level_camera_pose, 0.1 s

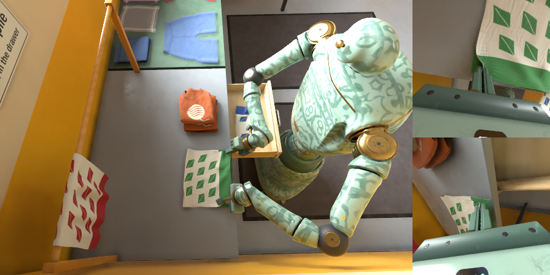R 100 1072 410, -62 79 -1, 78 62 1, 2. L 88 1068 172, -26 96 3, -1 -3 100, 2. Base. Camera 1896, -1 91 41, 100 1 0
R525768352438579499578562501002 L522767293474596503499497600002 B500500500

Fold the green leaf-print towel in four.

R526768353438579499579562501000 L522767293474596503499497600003
